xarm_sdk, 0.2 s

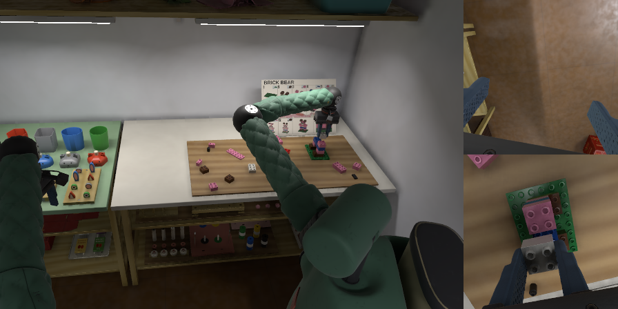R 53 -1040 120, 0 0 -100, 96 27 0, 31. L 865 -52 326, 0 0 -100, 0 100 0, 110. Base. Camera 269 563 1071, 12 -81 -58, -98 -18 6
right.set_servo_cartesian([52.9, -1039.7, 119.6, 179.7, -0.2, 105.5])
right.set_gripper_position(237)
left.set_servo_cartesian([865.0, -51.8, 326.0, 179.9, -0.1, -180.0])
left.set_gripper_position(850)
base.move(0.0, 0.0, 0.0)

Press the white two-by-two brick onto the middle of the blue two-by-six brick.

right.set_servo_cartesian([53.1, -1038.7, 117.0, 179.8, -0.3, 106.0])
right.set_gripper_position(0)
left.set_servo_cartesian([865.1, -51.4, 326.0, 179.9, -0.1, -180.0])
